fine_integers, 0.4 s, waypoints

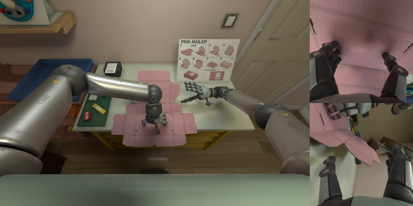R 602 -190 119, -6 100 -2, 0 2 100, 126, tips 0 -77 144, 23 74 146, 0 74 146, -23 74 146. L 460 2 22, 19 0 -98, -15 99 -3, 107, tips 0 63 145, 23 -63 146, 0 -61 147, -23 -61 146. Base. Head 0 55. Camera 124 -2 710, 57 0 -82, 0 -100 0
60170,-18993,11926,630,-22126,-21746,12610,0,-7691,14432,2303,7422,14645,0,7422,14645,-2303,7421,14645,45971,166,2166,-2319,29470,-269,10697,0,6350,14494,2303,-6292,14640,0,-6117,14668,-2303,-6119,14649,0,0,0,-16,9600

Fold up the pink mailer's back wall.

60321,-21095,11876,594,-22798,-21134,12598,0,-7551,14469,2303,7350,14658,0,7350,14658,-2303,7351,14658,45937,394,716,-2244,29979,-327,9227,0,5238,14696,2303,-4790,14839,0,-6092,14731,-2303,-6095,14651,-24,-7,-2,-35,9599
